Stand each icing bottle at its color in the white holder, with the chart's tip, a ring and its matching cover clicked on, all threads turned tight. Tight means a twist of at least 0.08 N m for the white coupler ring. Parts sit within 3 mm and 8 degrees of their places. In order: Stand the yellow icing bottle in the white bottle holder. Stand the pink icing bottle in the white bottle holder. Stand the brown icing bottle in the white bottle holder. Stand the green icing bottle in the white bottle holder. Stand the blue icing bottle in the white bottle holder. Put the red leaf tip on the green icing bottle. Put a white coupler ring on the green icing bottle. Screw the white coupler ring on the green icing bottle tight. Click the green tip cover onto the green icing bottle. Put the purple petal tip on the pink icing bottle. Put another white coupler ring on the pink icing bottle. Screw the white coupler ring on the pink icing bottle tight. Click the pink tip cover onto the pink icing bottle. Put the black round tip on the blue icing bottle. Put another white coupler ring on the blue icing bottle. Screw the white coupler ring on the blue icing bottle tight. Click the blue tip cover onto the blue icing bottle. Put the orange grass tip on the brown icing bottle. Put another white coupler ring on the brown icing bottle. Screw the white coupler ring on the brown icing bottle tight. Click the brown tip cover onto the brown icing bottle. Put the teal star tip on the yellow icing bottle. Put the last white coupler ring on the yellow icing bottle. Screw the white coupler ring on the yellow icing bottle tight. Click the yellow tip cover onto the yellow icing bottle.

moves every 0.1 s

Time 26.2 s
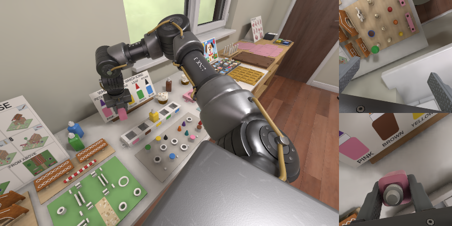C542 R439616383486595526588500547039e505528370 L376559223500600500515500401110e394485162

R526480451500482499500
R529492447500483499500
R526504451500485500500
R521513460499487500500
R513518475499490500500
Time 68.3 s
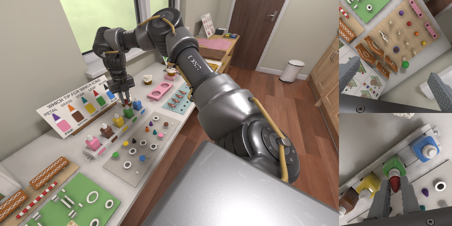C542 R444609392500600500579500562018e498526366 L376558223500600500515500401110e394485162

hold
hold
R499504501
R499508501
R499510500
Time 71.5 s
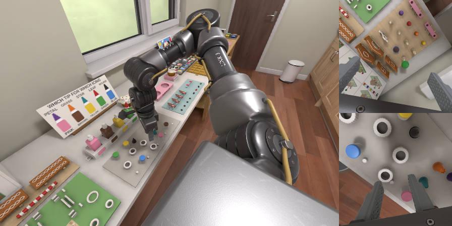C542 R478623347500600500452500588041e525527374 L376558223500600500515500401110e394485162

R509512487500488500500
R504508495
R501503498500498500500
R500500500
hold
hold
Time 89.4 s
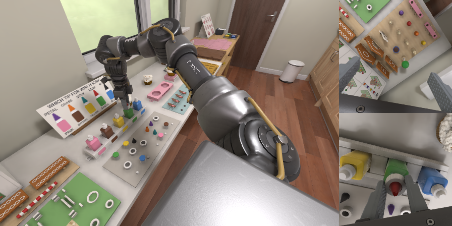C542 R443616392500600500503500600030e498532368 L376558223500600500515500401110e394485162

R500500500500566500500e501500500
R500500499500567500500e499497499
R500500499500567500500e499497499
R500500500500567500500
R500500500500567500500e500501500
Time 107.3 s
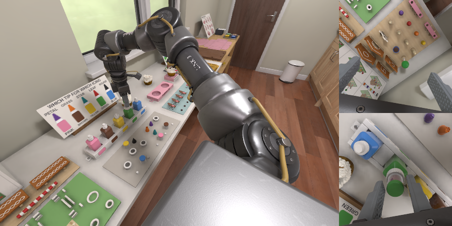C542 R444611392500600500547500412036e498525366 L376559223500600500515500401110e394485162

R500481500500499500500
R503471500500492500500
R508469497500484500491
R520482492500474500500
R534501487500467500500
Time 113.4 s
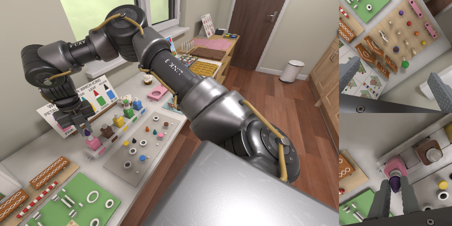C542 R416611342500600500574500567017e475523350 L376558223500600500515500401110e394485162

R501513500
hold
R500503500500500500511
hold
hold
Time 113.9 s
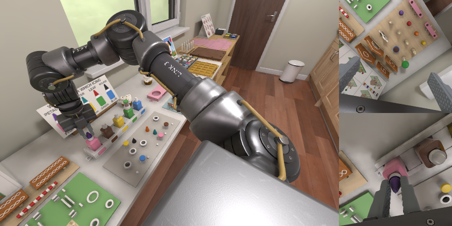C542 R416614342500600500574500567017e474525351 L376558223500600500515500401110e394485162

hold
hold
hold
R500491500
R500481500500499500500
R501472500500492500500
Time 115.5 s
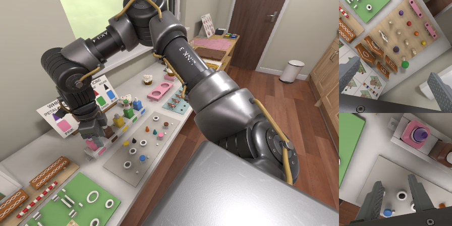C542 R435611332499600500470500595040e487514355 L376558223500600500515500401110e394485162

R534523482500460499500
R533523483500460500500
R532522484500461500500e504507506
R529519486500466500500e502506504
R524516488500472499500e499506503
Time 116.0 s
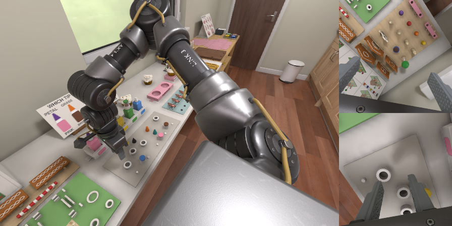C542 R451621324500600501419499559040e489517358 L376558223500600500515500401110e394485162

R515513491499479500500e498508502
R508511495499486500500
R503507499500493500500
hold
R500500500
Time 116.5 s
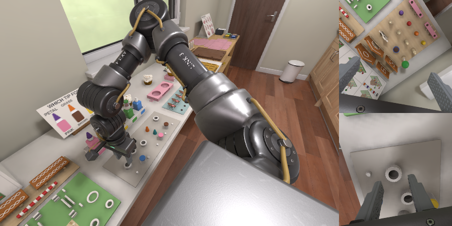C542 R455626322500600500408500540040e488520359 L376558223500600500515500401110e394485162

hold
hold
R502506500
R503514499
R503522499
R501524500
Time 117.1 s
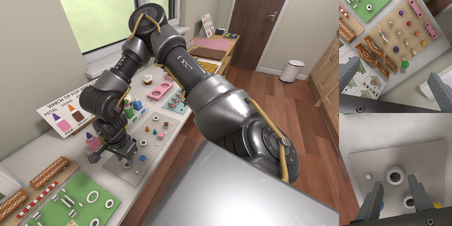C542 R456630322500600500408500540040e487524360 L376558223500600500515500401110e394485162

R501523500
R501518500e497520505
R500510500
hold
R500500500500500500500
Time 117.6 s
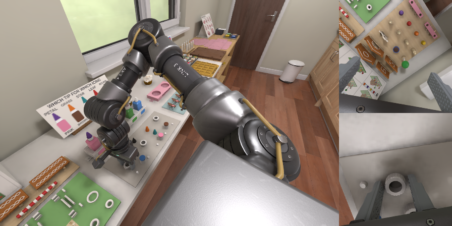C542 R456637322500600500408500540040e485531361 L376558223500600500515500401110e394485162

R500500500500500500485
hold
hold
R501500500
hold
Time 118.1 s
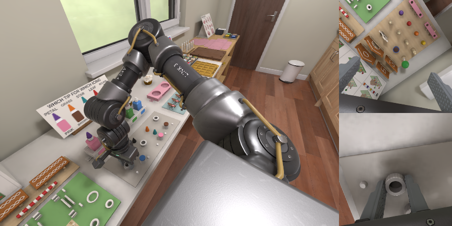C542 R456637322500600500408500540031e485531361 L376558223500600500515500401110e394485162

hold
hold
R497491501500499500500
R493482503500498500500
R482473509500495500500
R471468514500492500500
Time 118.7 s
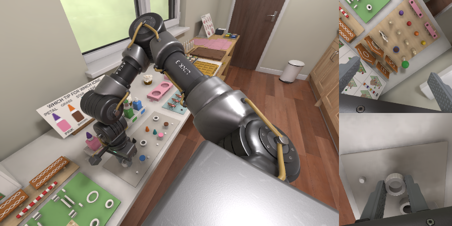C542 R453632323500600500407500538031e486527361 L376558223500600500515500401110e394485162

R462463519500490500500
R458460521500489500500
R456458523500488500500e494473483
R456458522500488500500
R455457523500488500500
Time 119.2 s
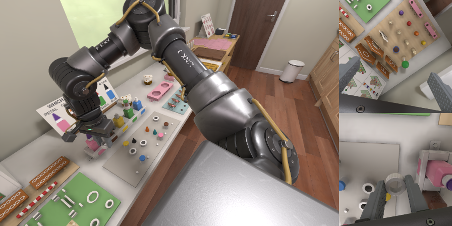C542 R434613333500600500402500520031e485515354 L376558223500600500515500401110e394485162

R456460522500488500500
R459471521501488500500
R465485518501488500500
R477502511501490500500
R489512506500493501500
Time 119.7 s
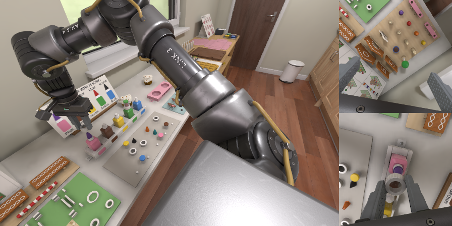C542 R416602342501600500400501501031e476511344 L376558223500600500515500401110e394485162

R498513502500496501500
R501506501
hold
hold
hold
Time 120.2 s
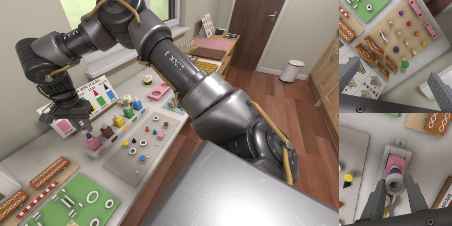C542 R416605342500600500400500497031e475513345 L376558223500600500515500401110e394485162

R500504499
R500509499
R501515499
R500516499
R500516500
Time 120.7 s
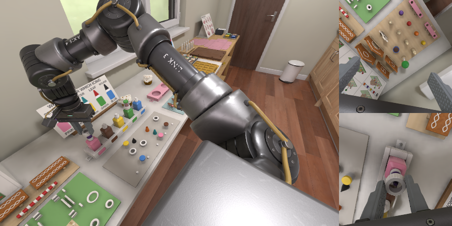C542 R416609342500600500400500498031e474516346 L376558223500600500515500401110e394485162

R500514500
R501511500
R500507500500504500500
R500504500500525500500
R500502500500548500500
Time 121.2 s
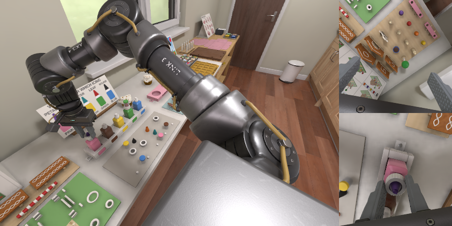C542 R416614342500600500400500508031e473519347 L376558223500600500515500401110e394485162

R500501500500563500500
R500501500500566500500
R500501499500567500500
R500501499500567500500
R500501499500567500500e501508504
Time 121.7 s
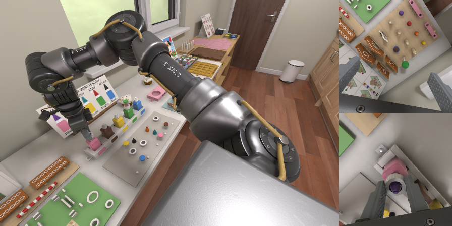C542 R416615342500600501457499590031e474526351 L376558223500600500515500401110e394485162

R500501499499568500500e501503502
R500501499499567500500e500499500
R500501499499568500500e500502501
R499501499500567500500e500500500
R499501499500567500500e501502501
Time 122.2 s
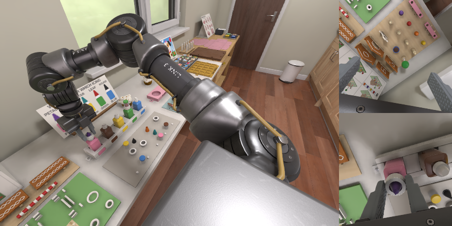C542 R416615342501600500553499585031e474527351 L376559223500600500515500401110e394485162

R499501499500567501500e500500500
R500501499500567501500e501501501
R500501499499567501500e501500501
R500501499499567500500e500500500
R500501499499568500500e499501500
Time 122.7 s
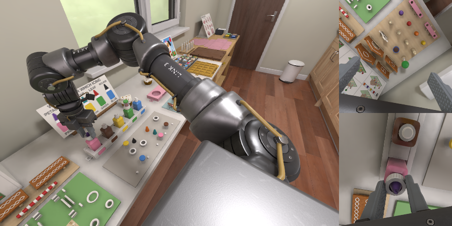C542 R416615342500600500598500482031e474526351 L376558223500600500515500401110e394485162

R500501499500568500500e499501500
R500501499500568500500e500503501
R500501499500567500500e500500500
R500501499499567500500e499501500
R500501499499567500500e499499499
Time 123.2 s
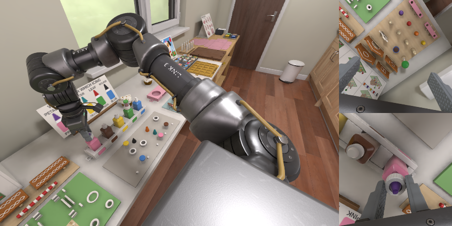C542 R416615342500600501529501404031e474527351 L376558223500600500515500401110e394485162

R500501499499568500500
R500501499499564500500
R500501499499543500500e501508504
R499501499499520500500
hold
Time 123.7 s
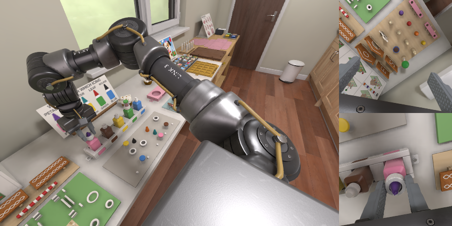C542 R416615342500600500450500413031e474529352 L376558223500600500515500401110e394485162

R499501499
hold
R500500500500500500500
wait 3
R500500500500500500510
R500500500500500500509
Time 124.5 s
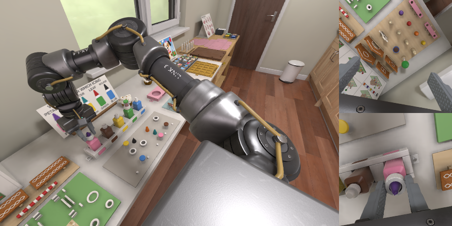C542 R416615342501600501448501414031e473529352 L376558223500600500515500401110e394485162

hold
hold
R500500500499490501500
R500500500499468501500
R500501500499447500500
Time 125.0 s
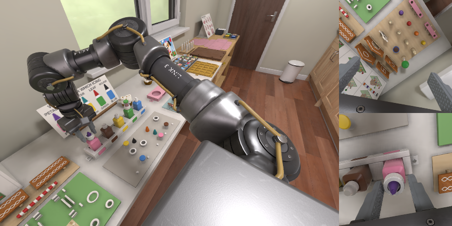C542 R416615342500600500462500408040e474528352 L376558223500600500515500401110e394485162

R500500500500435500500e498487493
R499500499500432500500
R500499500500432501500
R501500500500432500500e499485492
R501500501500433500500
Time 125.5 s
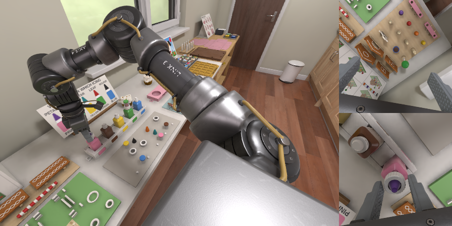C542 R416615342500600500554500416040e474523349 L376558223500600500515500401110e394485162

R500500500500433500500e499491494
R500500499500433500500e500499499
R500499499500432500500e501501501
R500499500500433500500e501500501
R500500501500433500500e501500501
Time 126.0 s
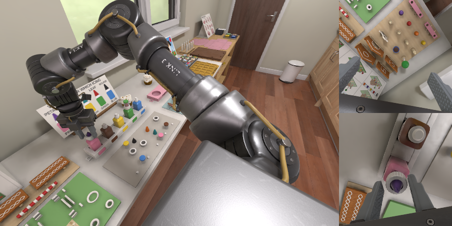C542 R416615342500600500599500511040e473520348 L376558223500600500515500401110e394485162

R500500500500432500500
R500500500500432500500e501500500
R500500500500432500500e501501501
R500500500499433500500e501502502
R500500500500432500500e501500501
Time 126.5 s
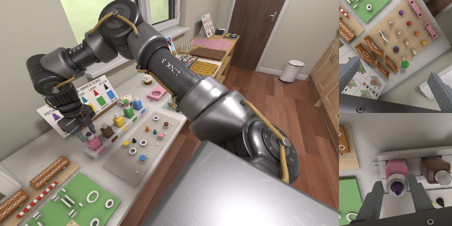C542 R416615342500600500525500597040e473520347 L376558223500600500515500401110e394485162

R500500500500433500500
R500500500500433500500e500500500
R500499500500433500500e501501501
R501500500500433500500
R501500500500442500486e500499500
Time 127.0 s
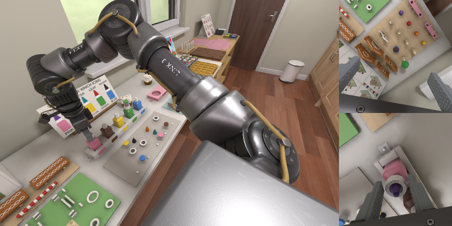C542 R416615342500600500425500567040e473520347 L376558223500600500515500401110e394485162

R500499500500464500500
hold
hold
hold
hold
R500500500500509500495
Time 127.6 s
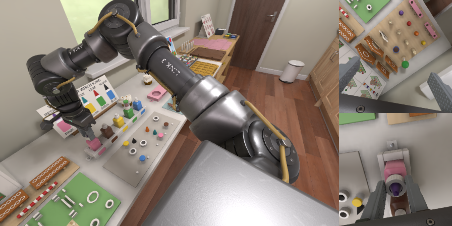C542 R416615342500600500408500540030e473520347 L376559223500600500515500401110e394485162

R500500500500531500500
R500501500500553500500
R500501500500564500500
R500501500500567500500
R501501500499567500500
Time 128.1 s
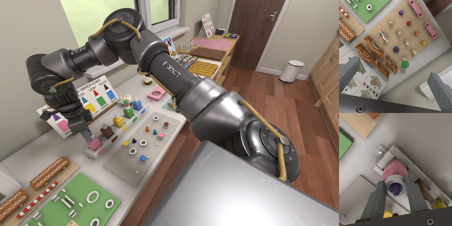C542 R416616342500600501463500593030e473525350 L376559223500600500515500401110e394485162

R501501499499567500500e502509505
R501501499499566500500e502504503
R501501498500567500500e500499499
R500501498500567500500e501501501
R500501498499567500500e500500500
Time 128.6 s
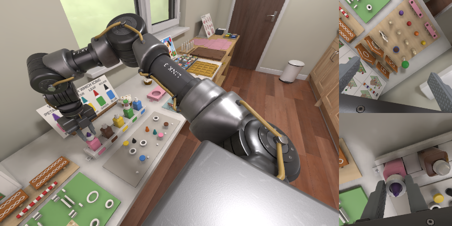C542 R416615342500600501565499576030e474527351 L376558223500600500515500401110e394485162

R500501498499567500500
R500501498499566500500e500500500
R499501498499567500500e500500500
R499501499500567500500e501499500
R499501499500567500500e501502501
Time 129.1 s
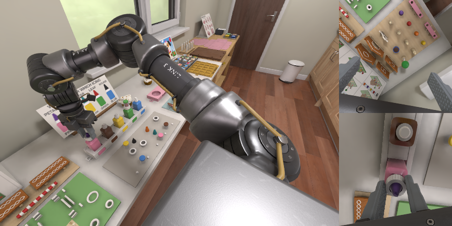C542 R416615342501600500599499487031e473527351 L376558223500600500515500401110e394485162

R499501499500566501500e502501502
R499501499500567501500e501500501
R499501499500567501500e501500501
R499501499499567500500e500500500
R500501499499566500500e501503502
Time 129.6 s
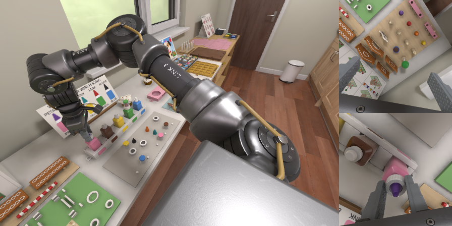C542 R416616342500600501524501403030e473527351 L376558223500600500515500401110e394485162

R500501499499567500500e501500501
R500501499500558501500
R500501499500536500500
hold
hold
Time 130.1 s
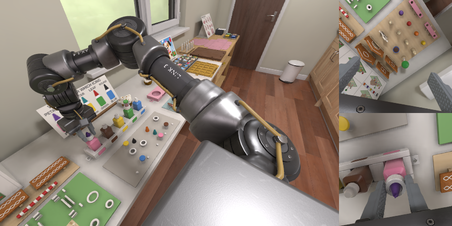C542 R416616342500600501452501412030e473528351 L376559223500600500515500401110e394485162

R500501500499500500500
R500501500499500500510
hold
hold
hold
